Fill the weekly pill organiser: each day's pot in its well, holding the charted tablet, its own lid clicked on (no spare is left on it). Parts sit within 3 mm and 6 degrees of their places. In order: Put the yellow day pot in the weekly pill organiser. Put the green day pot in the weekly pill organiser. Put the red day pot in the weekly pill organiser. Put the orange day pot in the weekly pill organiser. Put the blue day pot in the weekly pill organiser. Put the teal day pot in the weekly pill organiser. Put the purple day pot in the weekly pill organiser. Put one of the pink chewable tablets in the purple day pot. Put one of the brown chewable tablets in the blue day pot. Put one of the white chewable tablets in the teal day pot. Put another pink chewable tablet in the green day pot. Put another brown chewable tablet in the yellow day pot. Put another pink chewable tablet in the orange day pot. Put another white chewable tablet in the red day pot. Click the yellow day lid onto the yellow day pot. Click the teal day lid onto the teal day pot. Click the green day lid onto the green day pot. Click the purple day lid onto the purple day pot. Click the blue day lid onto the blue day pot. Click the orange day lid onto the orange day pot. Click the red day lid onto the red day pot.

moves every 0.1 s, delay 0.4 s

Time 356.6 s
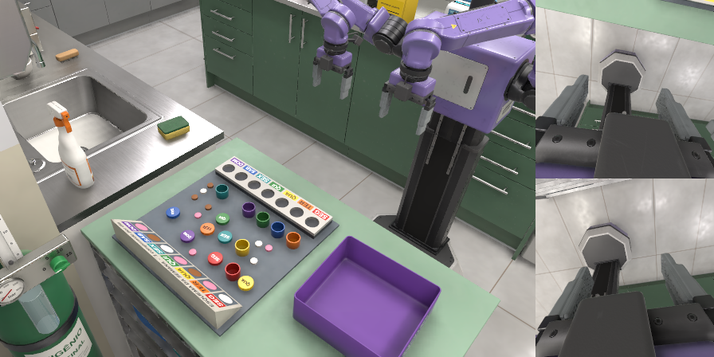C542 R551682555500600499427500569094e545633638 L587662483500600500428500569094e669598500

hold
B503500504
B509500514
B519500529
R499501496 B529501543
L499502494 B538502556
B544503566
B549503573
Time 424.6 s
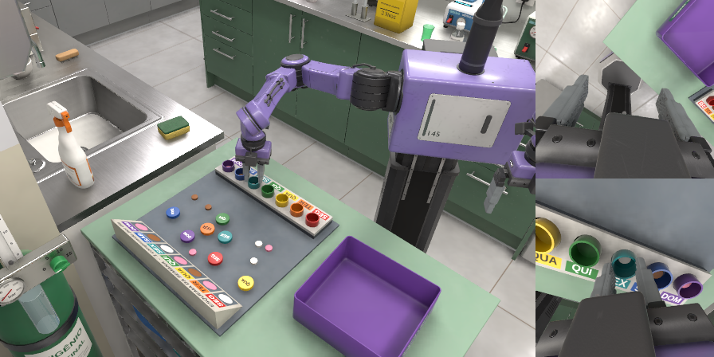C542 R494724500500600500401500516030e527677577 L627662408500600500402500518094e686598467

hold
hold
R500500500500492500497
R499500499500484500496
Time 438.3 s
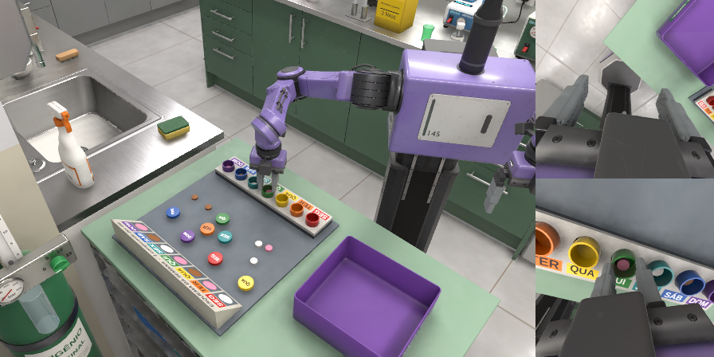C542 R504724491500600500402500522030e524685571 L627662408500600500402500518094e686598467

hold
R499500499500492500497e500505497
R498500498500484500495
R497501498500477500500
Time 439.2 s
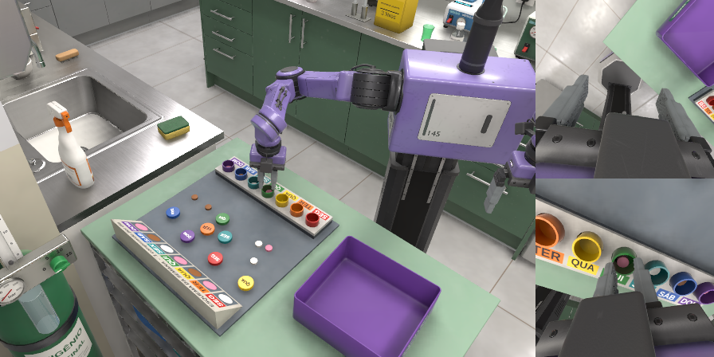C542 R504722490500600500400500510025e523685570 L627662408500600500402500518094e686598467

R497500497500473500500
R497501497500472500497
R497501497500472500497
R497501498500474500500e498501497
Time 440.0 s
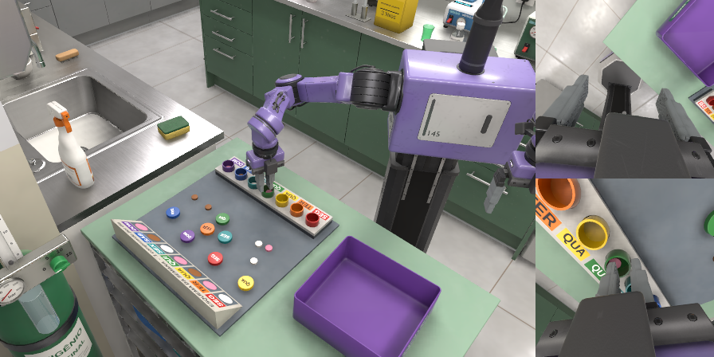C542 R502723489500600500412500453019e523690567 L627662408500600500402500518094e686598467

R500500500
hold
hold
hold
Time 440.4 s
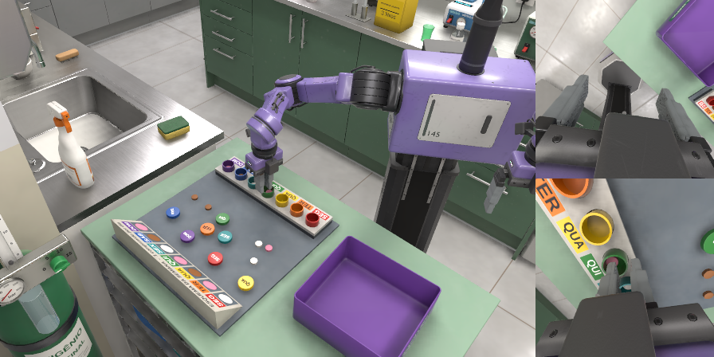C542 R502723488500600500420500439019e522689567 L627662408500600500402500518094e686598467

R500504500
R501508500
R501512501
R501513501
R502512502
R502510502
R502508501
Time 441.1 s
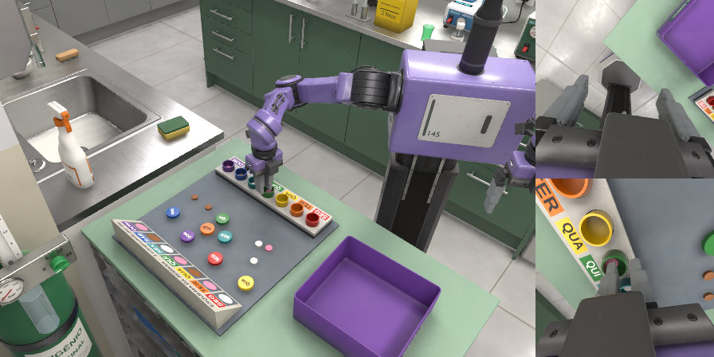C542 R502724488500600500421500439019e522690567 L627662408500600500402500518094e686598467

R501507501
hold
Re499496501
R499501499
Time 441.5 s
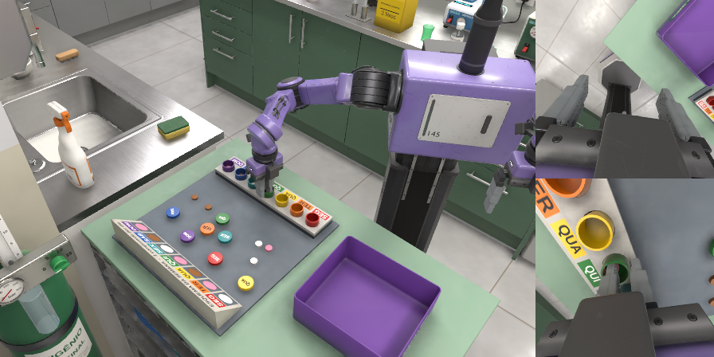C542 R502728489500600500421500439019e524692567 L627662408500600500402500518094e686598467

R498501498
R497501497e495493498
R496501497e495494498
Re496495498
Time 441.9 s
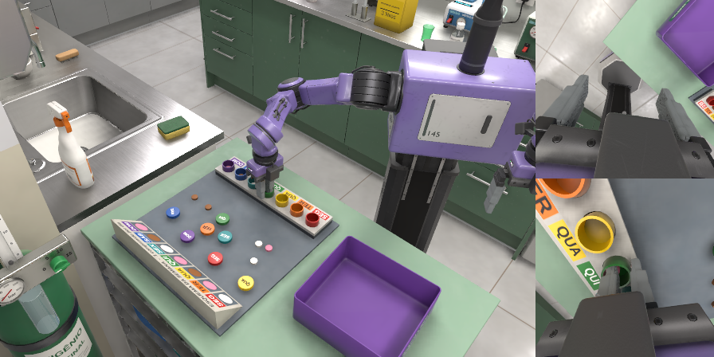C542 R502729489500600500420500439019e525693567 L627662408500600500402500518094e686598467

hold
R499499499
R500496500
R501492500500499500500
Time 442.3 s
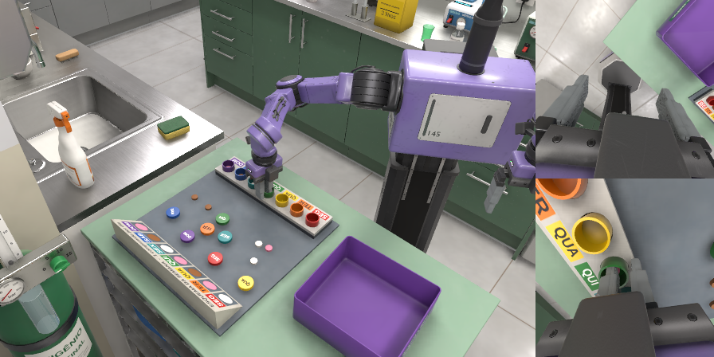C542 R501729488500600500421500439019e523691567 L627662408500600500402500518094e686598467

R502488501
R502485501
R502484502500500500511
R506485505
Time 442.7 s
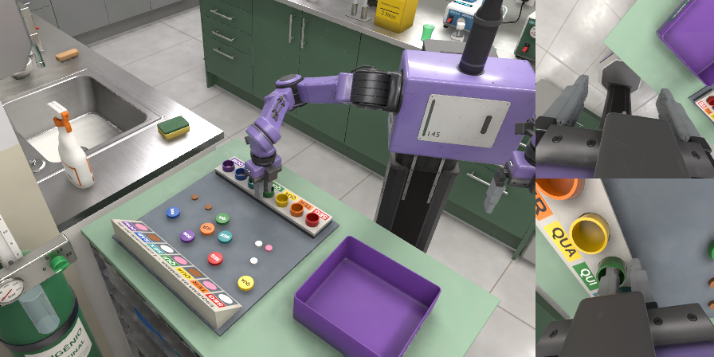C542 R501729488500600500420500439019e523690567 L627662408500600500402500518094e686598467

R511489508
R511493508
hold
hold
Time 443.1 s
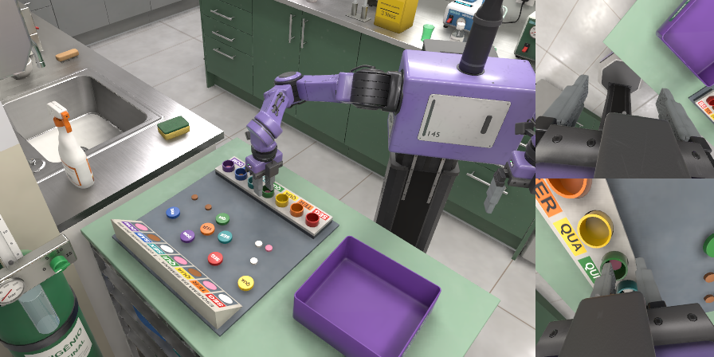C542 R502724488500600500421500439030e522688568 L627662408500600500402500518094e686598467

hold
hold
R487500497500501500497e496502494
R473500494500501500497e491502487
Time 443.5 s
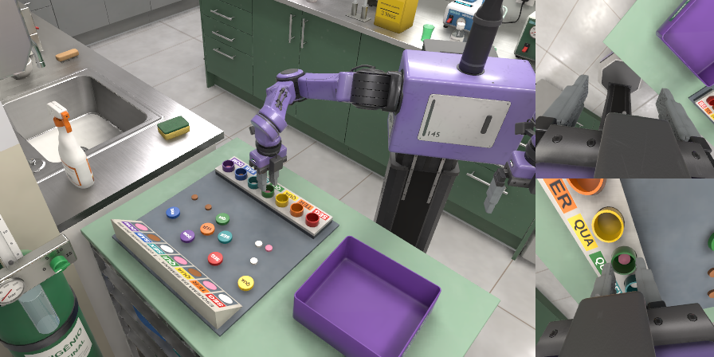C542 R504722490500600500421500439030e523686570 L627662408500600500402500518094e686598467

R453500490e484501479
R438500486500501500500e478499472
R428500484500502500500e475497467
R424501483e474495463
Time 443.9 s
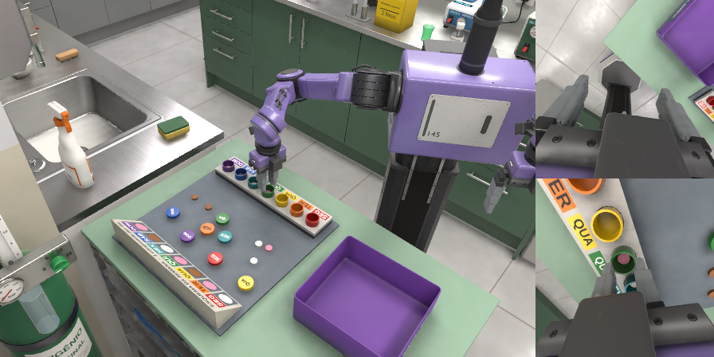C542 R503722490500600500421500439027e523686570 L627662408500600500402500518094e686598467

R426503484e475492462
R432506485500502501500e478491464
R447511489
R462514492
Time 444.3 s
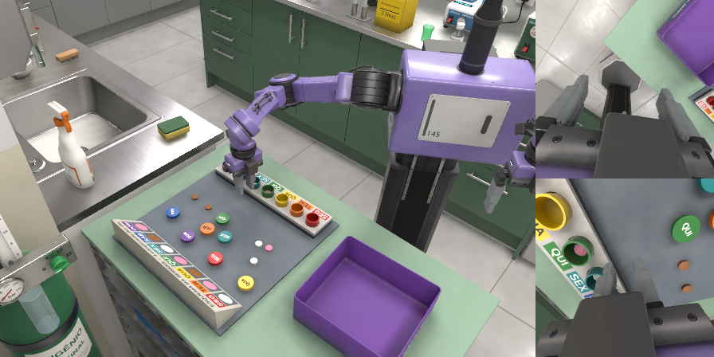C542 R485722486501600500420501440027e517686563 L627662408500600500402500518094e686598467

R478513496
hold
hold
hold
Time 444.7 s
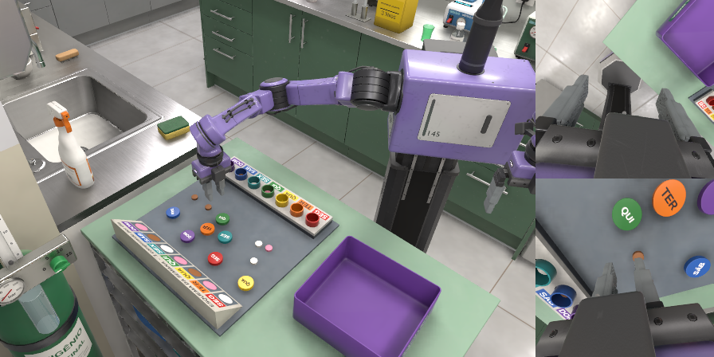C542 R465725482501600501419501442027e510684551 L627662408500600500402500518094e686598467

hold
hold
R501508500
R501516500
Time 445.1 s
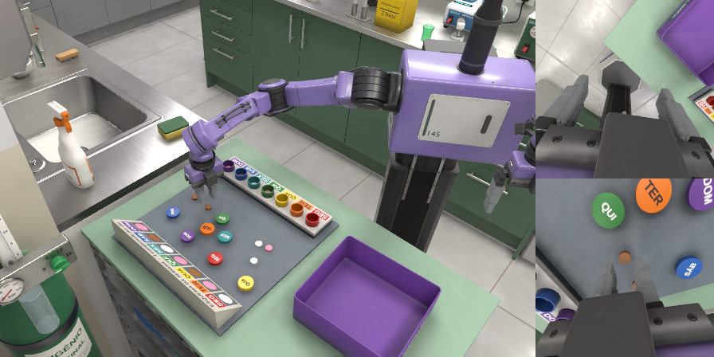C542 R461727481500600500419500442027e509683549 L627662408500600500402500518094e686598467

R501521500
R500520500
R500514500
hold
hold
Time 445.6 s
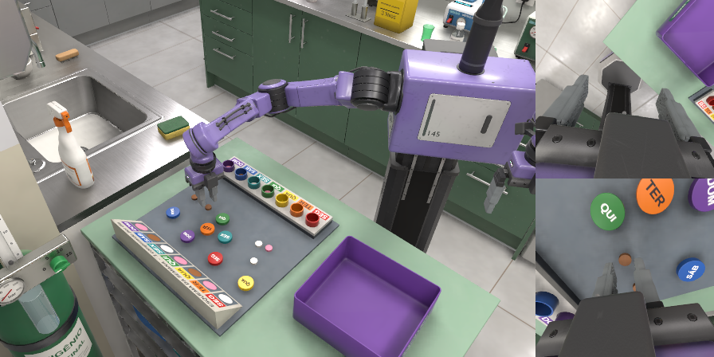C542 R462730481500600500419500442027e509684549 L627662408500600500402500518094e686598467

R501500500500500500488
hold
hold
R500500500
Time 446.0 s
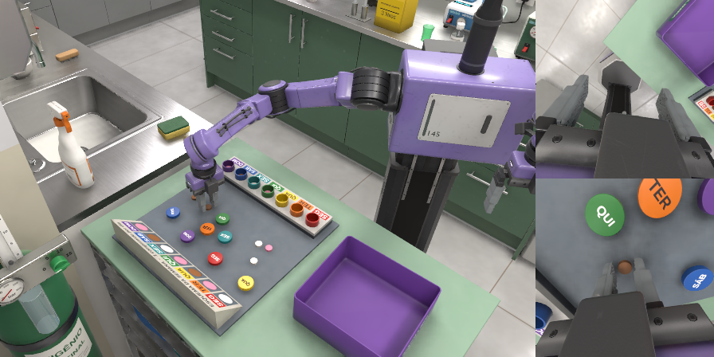C542 R461734481500600500419500442027e510685549 L627662408500600500402500518094e686598467

R500498500
R500488500
R503475500
R514463500e500494505
R530458500e503496510
R548467500
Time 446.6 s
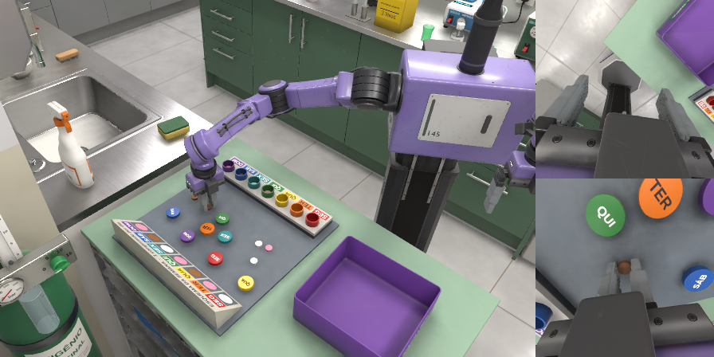C542 R462734481500600500419500442018e510685549 L627662408500600500402500518094e686598467

R562480501
R570492501
R575498501e513503523
R576500501e512502520
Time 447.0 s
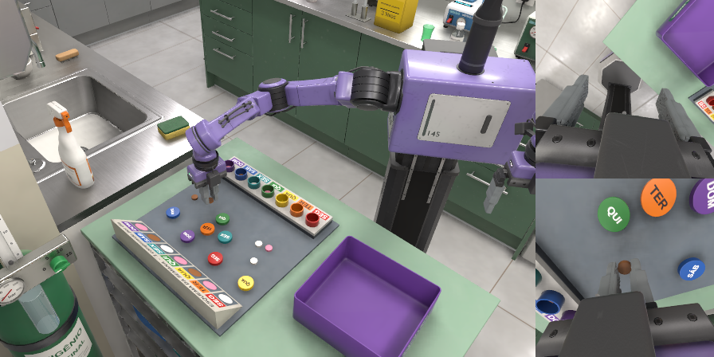C542 R464725481500600500419500442018e510683550 L627662408500600500402500518094e686598467

R576500501e511502517
R571500501
R565501501
R551505501
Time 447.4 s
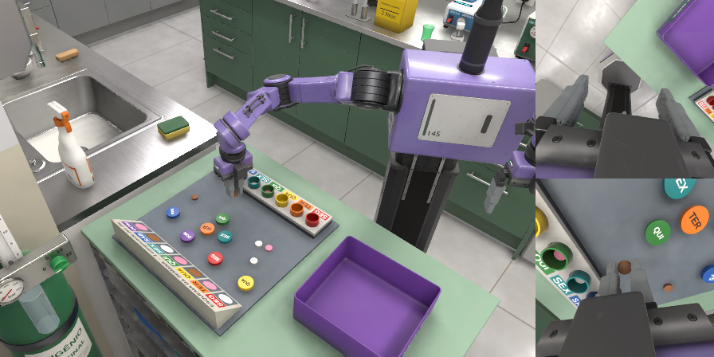C542 R484720481499600500419499442018e513684557 L627662408500600500402500518094e686598467

R536508500
R521507500
hold
R504502500
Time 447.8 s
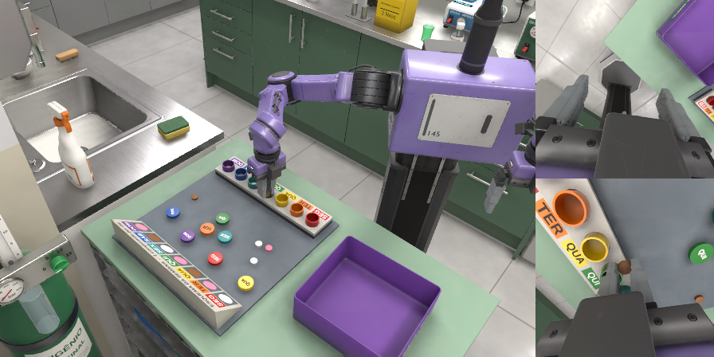C542 R505720481499600500419499442018e516684562 L627662408500600500402500518094e686598467

hold
hold
hold
R500502501
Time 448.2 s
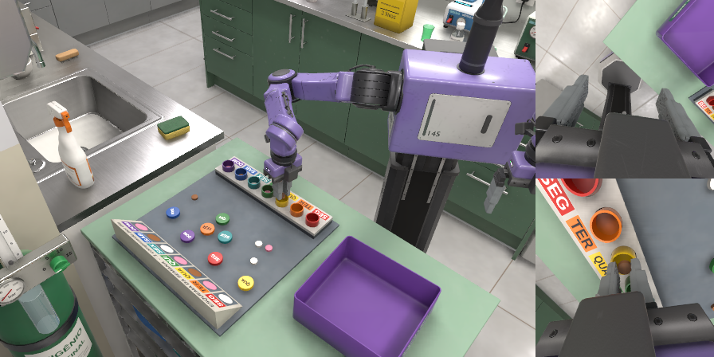C542 R514722481500600500419500442018e517683563 L627662408500600500402500518094e686598467

R499505501
R500506501
R500506500
R500505500
R500504500500500500512
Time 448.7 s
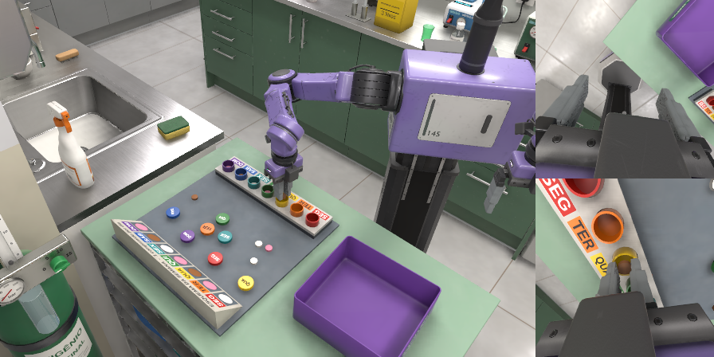C542 R515723481500600500419500442018e517683563 L627662408500600500402500518094e686598467

hold
hold
hold
R500499500
